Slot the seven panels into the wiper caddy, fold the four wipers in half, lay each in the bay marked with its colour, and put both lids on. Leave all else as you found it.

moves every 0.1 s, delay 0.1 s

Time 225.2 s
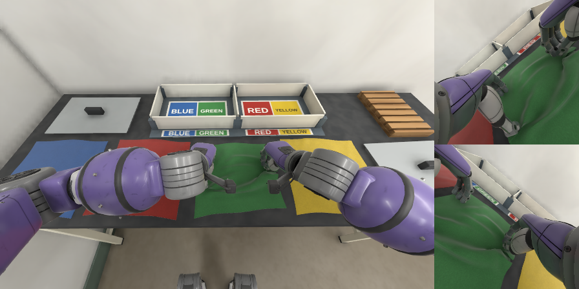C554 R539614307499600505484495599000t517554621i521563624m504551624r487556622e609578244 L495614305500600501486501401075t515503622i521413625m504413626r488414622e417579273 E500554

hold
R500500500t499494501i500496500m500499500r500497499
Ri500495500
Ri500495500
Ri500495500
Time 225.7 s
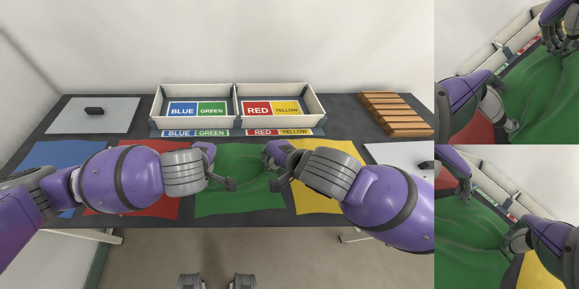C554 R539612307499600505484495599000t517547624i521560625m504549625r487550621e609577244 L495614305499600500486500401073t515497624i521409626m504410625r488409622e417579273 E500554

R500498500499500500500i500495500 L500498499
R500496500i500494500 L500495499
R500493499498500499500t499501499i499497499 L500492498
R500492499497500499500t499504499i499497499m500499500 L500491498
R500493500 L500491498
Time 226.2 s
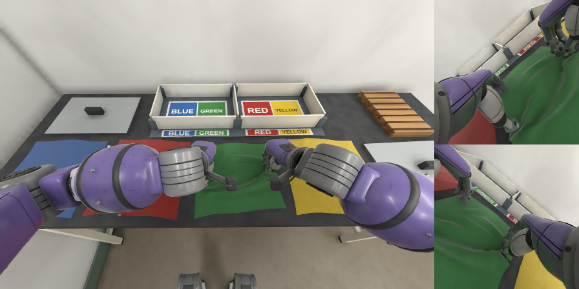C554 R539611307499600504484496599000t516542624i521554626m504550625r487551621e609577245 L495612305499600500486500401073t515497624i521409626m504409625r488409622e417578274 E500554

R500495500498500500500i500498499 L500493499
L501496499501500499500
hold
Rt500504499i500497499 L500501500500500500500
hold
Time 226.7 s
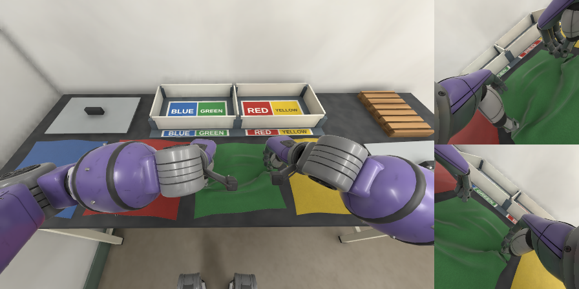C554 R539609307500600501484499599000t515544624i521555626m504550625r487551621e609577247 L495609304500600501486501401073t515497624i521409626m504409625r488409622e417578274 E500554

R500500500
Rt500502499i500498499m500501500r500502501 Lt500503501i500497500m500497500r500497500
Rt499487502i500512502m499515503r499515504 Lt500508501i500492500m500491500r500492500
Rt499461502i501533503m499535504r498538504 Lt500513499i500490500m500487500r500490500
Rt500447499i499539501m500551500r500548500 Lt500511498i500492499m500488500r500489500
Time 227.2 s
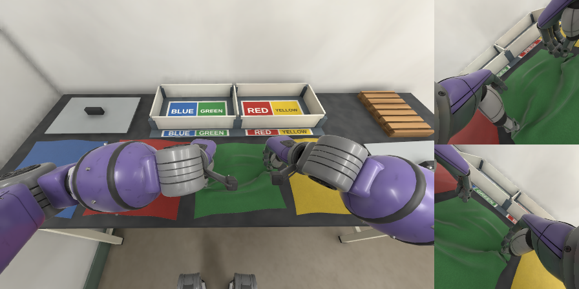C554 R539609307500600501484499599000t515544624i521555626m504551626r487552622e609577247 L495609304500600501486501401077t515499625i521407626m504408626r488407622e417578274 E500554

Rt500458496i499537496m501539497r501536497 Li500493498r500492500
Rr502518497
Rt500493498i500510497m501507498r501508498
hold
Rr500502499
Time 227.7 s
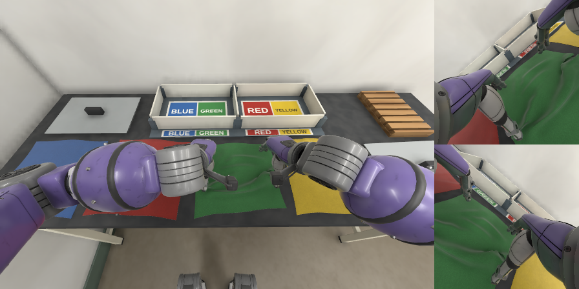C554 R539609307500600501484499599096t515489623i521604625m504605626r487604623e609577247 L495609304500600501486501401096t515512623i521398625m504394626r488393622e417578274 E500554

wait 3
Li500497499
hold
hold
R500501500 L500501500
R500503500 L500503499
R500506500 L500505498
R500508500 L500507498
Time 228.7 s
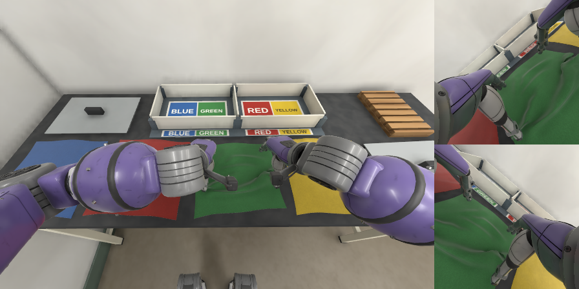C554 R539609307500600501484499599096t515488623i521604625m504606626r487607622e609577247 L495610304500600501486501401096t515512623i521396625m504394626r488393622e417578274 E500554

R500508500 L500508498
R500509500 L500509498
R500509500 L500508498
R500508500 L500507498
R500506500 L500505499
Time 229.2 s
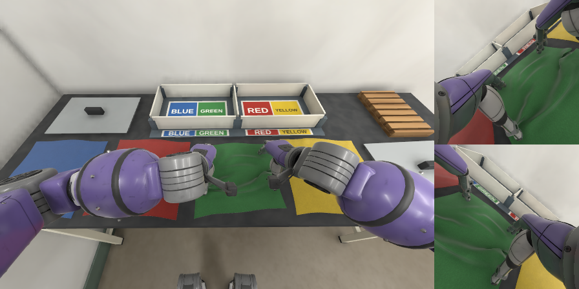C554 R539614307500600501484499599096t515488623i521604625m504606626r487607622e608578245 L495614303500600501486501401096t515512623i521396625m504394626r488393622e417580272 E500554

R500504500 L500504500
hold
R500501500
hold
hold
hold
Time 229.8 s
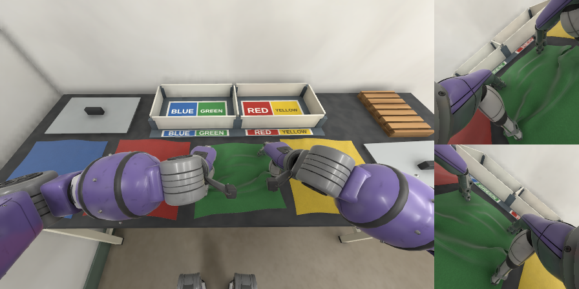C554 R539615307500600501484499599096t515488623i521604625m504606626r487607622e608579245 L495615303500600501486501401096t515512623i521396625m504394626r488393622e417580271 E500554

hold
R500501500 L500501500
R500503500 L500502500
R500504500 L500504499
R500504500 L500504500
R500504500 L500503500
L500504500
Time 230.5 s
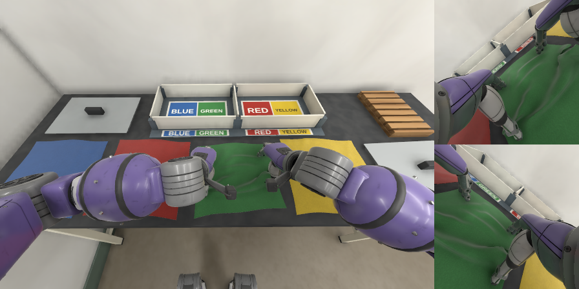C554 R539617307500600501484499599096t515488623i521604625m504606625r487607622e608579244 L495616303500600501486501401096t515512623i521396625m504394625r488393622e417581271 E500554

hold
Rm499501500 Lm501500500
R500504500
Rt501500500
Rm500502500
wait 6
Rt502500500
Rm500502501 Lm501500501
Lt500500499
hold
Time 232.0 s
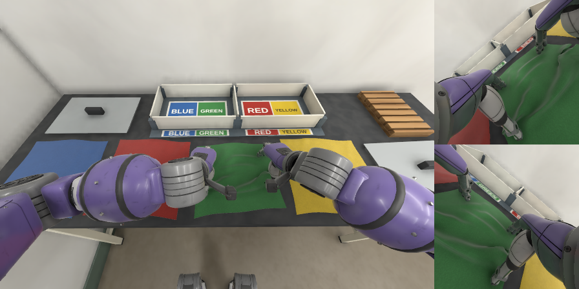C554 R539617307500600502484498599096t515487623i521604625m504606625r487607622e608579244 L495617303500600502486502401096t515512623i521396625m504394625r488393622e417581271 E500554

Rm500503500 Lt500499500
hold
Rt502501500 Lt500500501
hold
hold
Rt501502500
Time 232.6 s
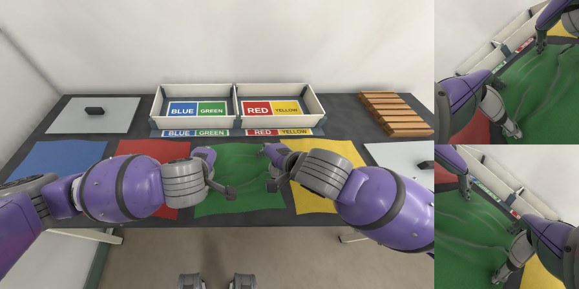C554 R539617307500600502484498599096t515488623i521604625m504606626r487607622e608579244 L495617303500600502487502401096t515512623i521396625m504394625r488393622e417581271 E500554

hold
Rt501502500
Rt501503501 Lt499502499
hold
Rt500503501
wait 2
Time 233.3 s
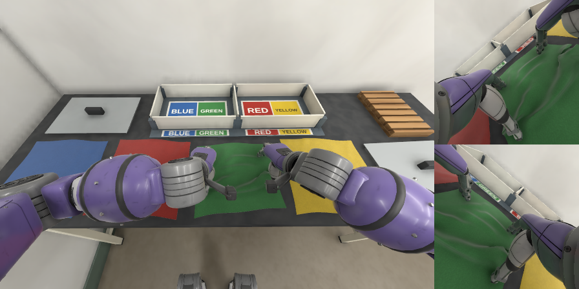C554 R539617307500600502484498599096t516489623i521604625m504606625r487607622e608579244 L495617303500600502487502401096t515512623i521396625m504394625r488393622e417581271 E500554

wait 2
Rt499502500 Lt500499500
hold
Rt499502500 Lm500499500
Lt500498500
Rt499502500 Lt501497500
Rt499501500
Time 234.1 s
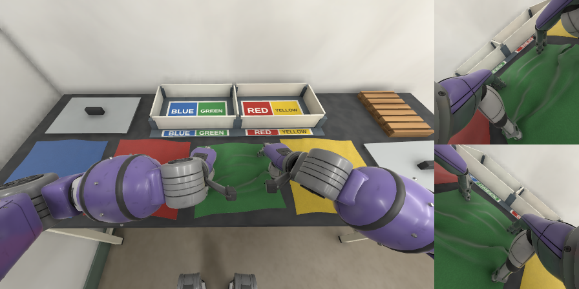C554 R539617307500600502484498599096t516491623i521604625m504606625r487607622e608579244 L495617303500600502486502401096t515511622i521396625m504393625r488393622e417581271 E500554

Lt501497500m501500500
Rm500503499 Lt501497501
Rt499504502i500499500m500501499r500499500 Lt500495503i500501500m501501500r500501500
Rt500512503i500494501m500494500r500494500 L500503501t499488503i500507501m500507501r500507500
Rt500511502i500489501m500488501r500488500 Lt499491501i500511500m500513500r500512500
Rt500509501i500492500m500486501r500489500 Lt499496500r500511499
Rt500502501r500496500 Lt500502500m500510500r500504500
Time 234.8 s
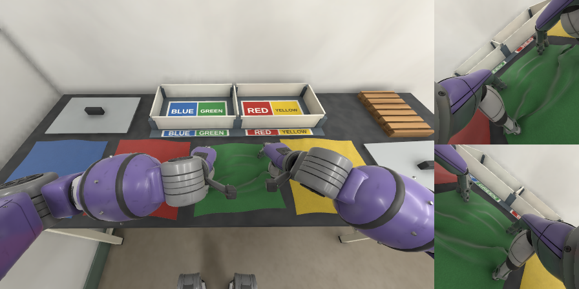C554 R539617307500600501484499599090t515495624i520597626m504602625r487597622e608579244 L495616303500600501486501401088t515504624i521403626m504400625r488403622e417581271 E500554

Rt500514502i500499501m500496501r500499500 Lt500486502i500502501m500504501r500502500
R501503499t501531500i500491501m500492500r500499500 Lt501469500i500509502m500508501r500502500
Rt502545496i500482501m500487500 Lt502454495i499518501m500513500
Rt502542495 Lt502457494i499519500
Rt503535492i500483498m500490499r500495500 L499504503t503464492i500517498m500510499r500504500
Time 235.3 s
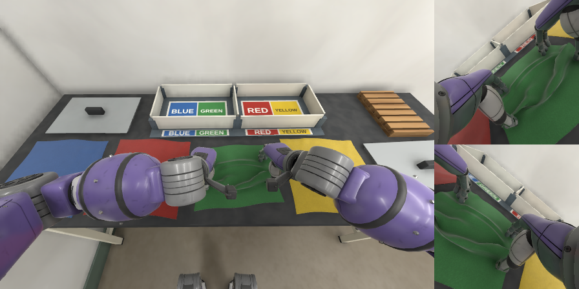C554 R539616307500600501484499599051t515521625i521585627m504589625r488594622e608579245 L495616303500600501486501401053t515481625i521416627m504412625r488407622e417581272 E500554

R500504501t501514495i500483496m500486499r500490500 Li500518496m500514498r500509500
Rt500503499i500483496m500484499r500486500 Lt500499500i500515497m500514499r500514500
Rt499493503i500491498m500490500r500484500 Lt499507503i500509498r500516500
R501503498t498491504r500485500 Lt498510504i500503500m500504501r500515500
Rt499491504i500501501m500498501r500489500 Lt499509503r500511500
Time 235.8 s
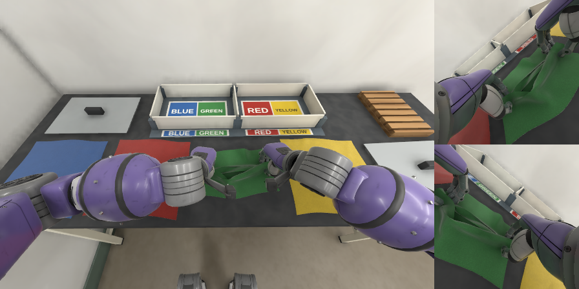C554 R539617307500600501484499599013t517542620i521567624m504572624r488579622e608579244 L495616303500600502486502401015t517459620i521430624m504429624r488422622e417581271 E500554

Rt499493502i500502501 Lt499507503i500500501m500500501
Rr500496500 Lt500505502
Lt500504501r500502500
Rt500496501 Lm500501500
Rt500495501i500502500m500499500 Lt500503501
Rt499485504i500511503m500508502r500511502 Lt499513503i500490502m500491502r499489502
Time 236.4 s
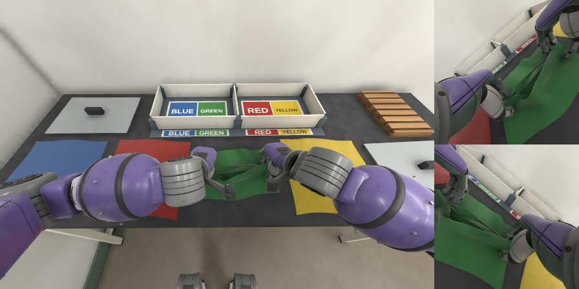C554 R539616307500600502484498599023t516533623i521569625m504572625r488566622e608579244 L495616303500600502486502401025t515469623i521430625m504429625r488434622e417581271 E500554

Rt499469503i500526502m500523502r500522503 Lt499531502i500477502m500477502r499471502
Rt500460501i500530500m500528501r500537499 L500503499t500541499i500466499m500470501r500470500
Rt500457496i500527496m500526498 Lt500540497i500473497m500474499r501473498
Rt500457492i500513497m500516498r500517497 Lt501536493i500486496m500478496
Rt500463489m500507499 Lt501523493i500496499m500481497r500492499
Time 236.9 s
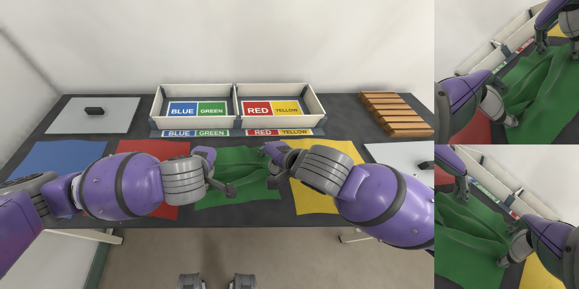C554 R539616308500600502484498599066t515516627i521597626m504596627r487597624e608579245 L495616303500600501486501401075t515493626i521401626m504405627r487405623e417581271 E500554

Rt500478491 Lt500503499m500483497
Rt500502501m500501500 Lt500494502
Rt500512505 Lt500492503m500499500
Rt500513506m500502500 Lm500507502
Rt500508503m500502500 Lm500509502
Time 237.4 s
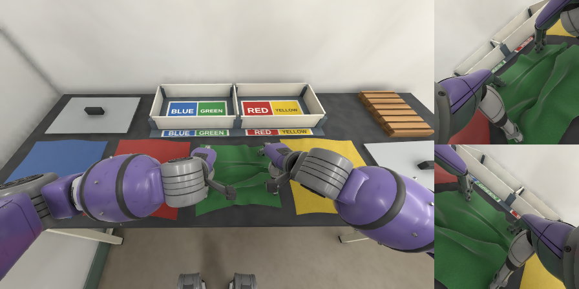C554 R539617307500600502484498599096t515480620i521606624m504606625r487607622e608579244 L495617303500600501486501401096t516515622i521394624m504384623r488393622e417581271 E500554

R500503501 Lt499497501
R500504501 Lt499497501m500506501
Rm500503501 Lm500506501
Rt500502501 Lt499497501m500506501
R500503500t500503501 Lm500506501
Rm501504500
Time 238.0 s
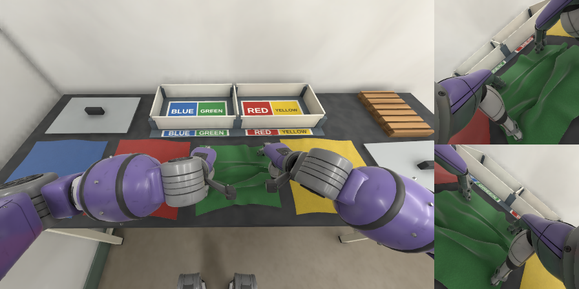C554 R539617307500600502484498599096t515487623i521606624m504605626r487607622e608579244 L495617303500600501486501401096t515513623i521394624m504392625r488393622e417581271 E500554

Lm500505502
L500502500t500497501
L500503500
L500504500m500505501
Rm501504499
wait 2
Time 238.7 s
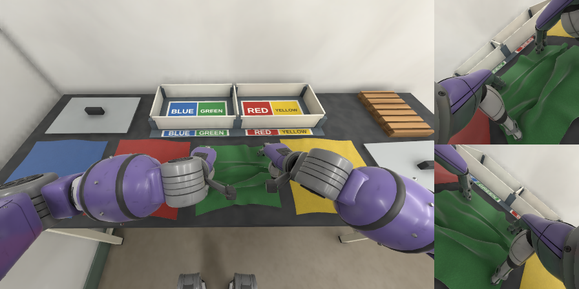C554 R539617307500600502484498599096t515488623i521606624m504606625r487607622e608579244 L495617303500600502486502401096t515512623i521394624m504393625r488393622e417581271 E500554

Rt500502501
hold
hold
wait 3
R500502501t499502500 L499502500m501505500
R500501502498499500500 L499502500498500500500t501498501
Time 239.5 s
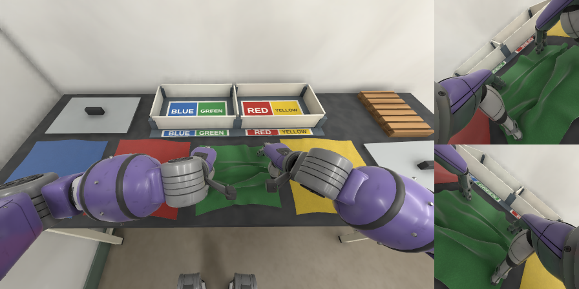C554 R539617307500600502485499599096t515488623i521606624m504606625r487607622e608579244 L495617303500600502486502401096t515512623i521394624m504394625r488393622e417581271 E500554

R500501502497499500500m501503500 L500501500497500500500
R500501501497500500500t500500501 L500501500497500500500m500504501
R500501501496500500500t501499500 L500501500497500501500t500501500
R500500501495500499500t501498500 L500501500496500501500
R500501502495499499500 L500501501495500501500
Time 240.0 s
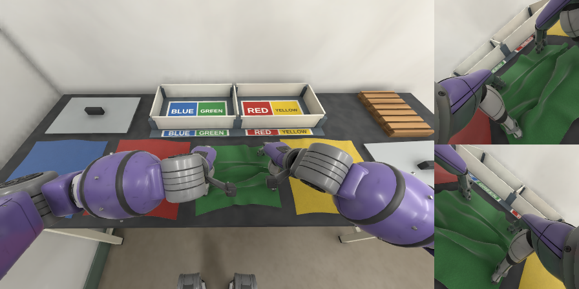C554 R539616307500600498484502599096t515489623i521606624m504607625r487607622e608579246 L495616303500600499486499401096t516510624i521394624m504394625r488393622e417580271 E500554

R500501502495499499500t500499500m500503500 L500501501495500500500
R500501502495499500500 L500501501495500500500m499503501
R499501502494500500500 L500501501495500501500
R500502502494500500500m500504500 L500501500495500501500
R500502503495500499500 L500502501495500501500m499502501
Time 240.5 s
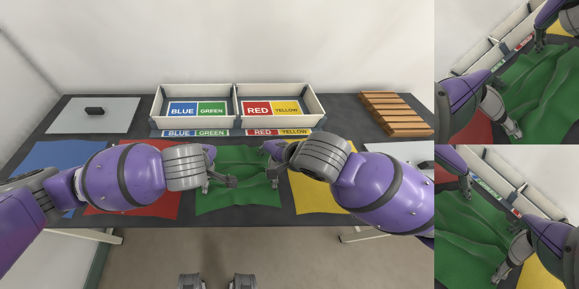C554 R539615308501600491484509598096t515488623i521606624m504606625r487607622e606579249 L495615304499600493486492401096t516512623i521394624m504395625r488393622e418580273 E500554

R500503506 L499502502495500500500
R500503509m499505500 L499502504496500500500
R501503511 L499503506
R502503512m499510499 L499503509m499500501
R502503513498500500500m499512499 L498503510m499497501
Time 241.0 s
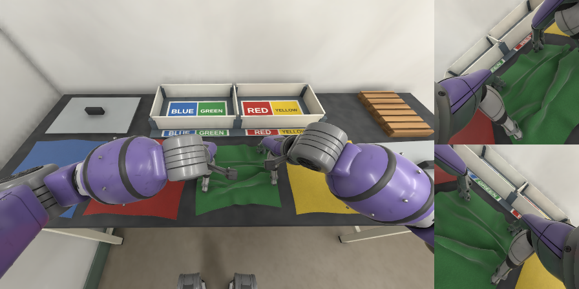C554 R539615311502599489484511598096t515488623i521606624m505601626r487607622e605579252 L495615306499599489486489402096t515512623i521394624m504399626r488393622e418579274 E500554

R501503513m499513499 L498503511498500501500m499493500
R501503513m499514498 L497503512m498489499
R501503512m499514498 L498503512m498486499
R501503511m499514497 L498503510m498485498
R501503509 L499503508m498484498
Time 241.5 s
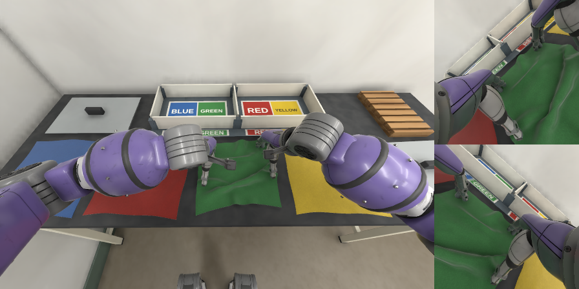C554 R539614316502599488484512598096t515488623i521606624m504605626r487607622e603579255 L495614310498599488485488402096t515512623i521394624m504402627r488393622e419578276 E500554

R501503507 L499503507m498484498
R501502505m499508498 L499502505m499485498
R501502504 Lm499487497
Rm499505499
Rm499503499 Lm500495498
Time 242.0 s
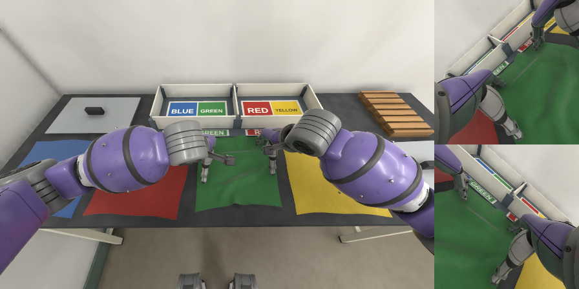C554 R539615318502599488484512598096t515488623i521606624m504612624r487607622e602579256 L494614312498599488486488402096t515512623i521394624m503387624r488393622e419577276 E500554

Rm499502500 Lm500498499
Rm499501500 Lm501500500
Rm499500500 L500501501m501501501
R501499500m500499500 L500498501m501503501
R501496500m500498500 L500495500m501504501
R500493500m500497501 L500493500m500505501
R500493500m500497501 L500493500m500504501
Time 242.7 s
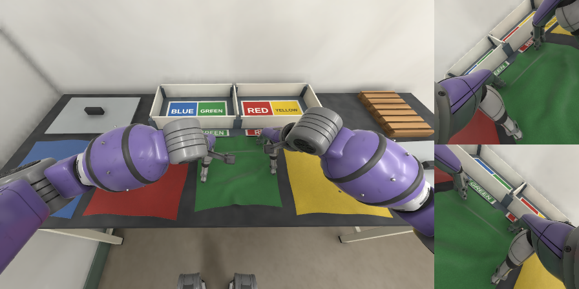C554 R540614318502599487484513598096t515488623i521606624m504610624r487607622e602579256 L494613312498599487486487402096t515512623i521394624m504390625r488393622e419577276 E500554

R500495500m500497501
hold
Lm500501500
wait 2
Rt500504501i500498501 Lt500497501i500504501m500501500
R499501499t500510501i500490501m500494499r500494500 L501500500t500490501i500509501m500506500r500506500
R499501498501500500500t500515501i500484501m500488500r500489500 L501500499501500500500t500485501i500514501m500512500r500511500
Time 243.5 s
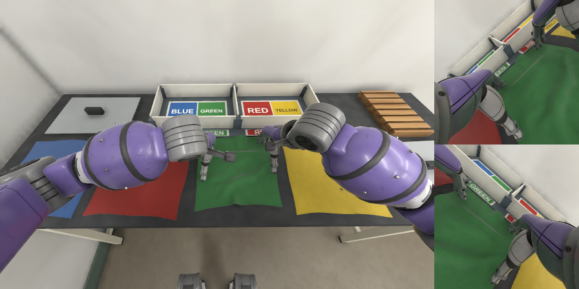C554 R540612318502599487484513598096t515489623i521606624m504607626r487607622e602579257 L494612312498599487486487402096t515511623i521395624m504394625r488393622e419577276 E500554

R499501496502500501500t499513500m500488500r500489500 L501500498503500499500t499488500i500513500m500512500r500511499
R499500494504500501500t499512500i500490500m500488500r500489500 L500501498504499499500t499489500i500512500m500512500r500510499
R498501493504500501500t500505500i500495500m500488500r500488500 L501501497504499499500t500495500i500505500m500512500r500511500
R498501492505500500500t500504500i500495500m500495500r500495500 L501501497504500500500t500495500i500504500m500505500r500506500
R498502492505500500500t500502500i500497500m500495500r500495500 L501501497505500500500t500497500m500505500r500505500
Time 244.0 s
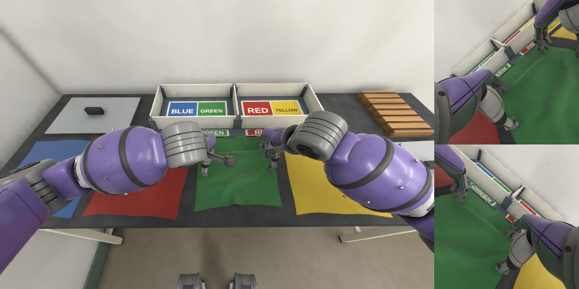C554 R539612316501600492484508598064t515508624i521586625m504588625r488589622e604579254 L494612311499600492487492401065t515493625i521414625m504412625r488410621e419578275 E500554

R498502492505500501500t500508500i500496500m500499500 L501502497505500499500t500492500i500505500m500501500r500503500
R498503492504500501500t500501500i500499500m500498500r500498500 L501502497505500499500t500499500i500501500m500502500
R499503493504500501500r500499500 L501503497504500499500t500493500i500505500m500503500
R499505495 L501506498t500503500i500499500m500501500
R500507497501500500500 L500508499501500500500
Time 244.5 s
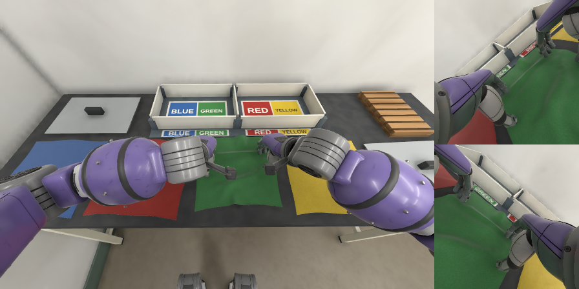C554 R538613312500600500484500599057t515512624i521583625m504584625r488585622e605580249 L495613310500600500486500401055t515487625i521418625m504416625r488416622e418579273 E500554

R500507500 L500507501t500504500
R500505500 L500505501
R500503500
hold
hold
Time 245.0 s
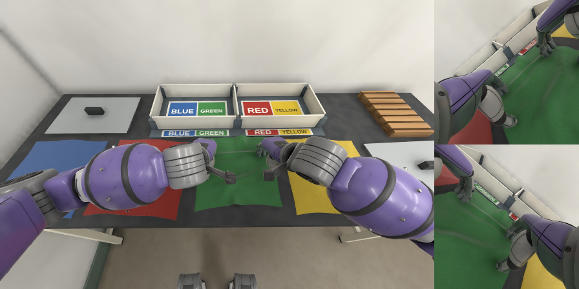C554 R538616312500600501484499599058t515510624i521583625m504584625r488584622e606580247 L495616310500600501486501401058t515490625i521417625m504417625r488416622e418580272 E500554

hold
R500501500 L500501500
R500502500 L500502500
R500504500 L500503500
R500504500m500499500 L500503500
L500504500
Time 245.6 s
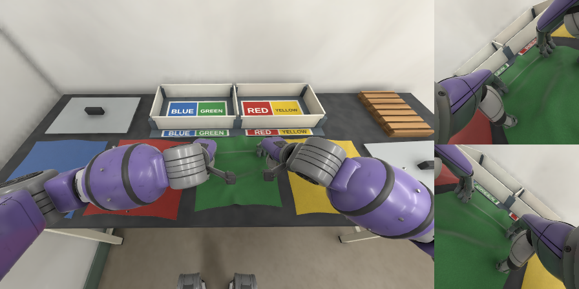C554 R538616312500600501484499599058t515510624i521583625m504584625r488584622e606581247 L495616310500600501486501401058t515490625i521417625m504417625r488416622e418580272 E500554

hold
hold
L500503499
Rm501499500
hold
hold
Rt501501500
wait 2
Rt500506500i500494500m500495500r500494500 Lt501495500i500506500m500506500r500506500
Rt500512500i500489500m500489500r500489500 Lt500489500i500511500m500511500r500511500
Ri500488500m500488500r500488500 Lt500488500i500512500m500512500r500512500
Rt501500500i500489500m500488500r500489500 Lt501500500i500510500m500512500r500511500
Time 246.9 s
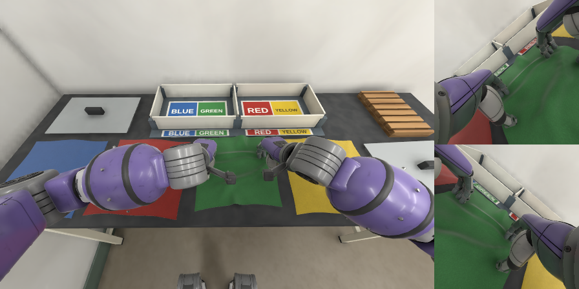C554 R538616312500600501484499599050t515512624i521576626m504578625r488576622e605581247 L495616310500600501486501401049t514488625i521425626m504423626r488424622e418580272 E500554

Rt501499500i500494500m500495500r500494500 L499504501t501486498i500507499m500503499r500505500
Ri500495500m500495500 Lt503470493i499513496m500506497r500503500
R500503499t501516498i500492498m500497499r500497500 Lt504457487i499518494m500509497
R500504499t502532494i499484495m500493497r500496500 L500503501t504462487i499516494m500510497r500504500
R500504499500500500500t504542488i499477492m500490496r500496500 Lt502482493i500512497m500510498r500507500
